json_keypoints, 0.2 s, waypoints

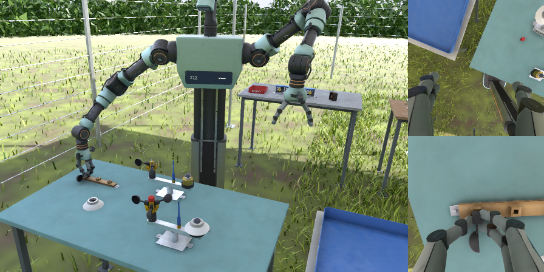R 174 -654 40, 0 0 -100, 34 94 0, 6, tips 0 -12 145, 12 14 147, -12 8 147. L 411 361 452, 0 0 -100, 0 -100 0, 126, tips 0 75 145, 12 -74 147, -12 -74 147. Base. Camera 1724 58 885, -93 -4 -36, -5 100 2
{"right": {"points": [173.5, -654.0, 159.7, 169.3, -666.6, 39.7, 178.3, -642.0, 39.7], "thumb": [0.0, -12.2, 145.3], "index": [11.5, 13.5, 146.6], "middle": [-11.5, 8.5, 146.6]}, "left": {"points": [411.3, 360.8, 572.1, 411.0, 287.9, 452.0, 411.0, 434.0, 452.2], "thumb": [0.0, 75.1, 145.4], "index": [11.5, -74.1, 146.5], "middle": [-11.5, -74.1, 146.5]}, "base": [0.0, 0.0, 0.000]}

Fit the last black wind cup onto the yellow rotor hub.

{"right": {"points": [173.5, -654.0, 163.7, 170.4, -663.8, 43.7, 177.2, -645.0, 43.7], "thumb": [0.0, 4.6, 137.7], "index": [11.5, -0.4, 140.6], "middle": [-11.5, -4.2, 140.9]}, "left": {"points": [411.3, 360.8, 572.1, 411.0, 287.8, 452.0, 411.1, 433.9, 452.1]}, "base": [0.0, 0.1, 0.000]}
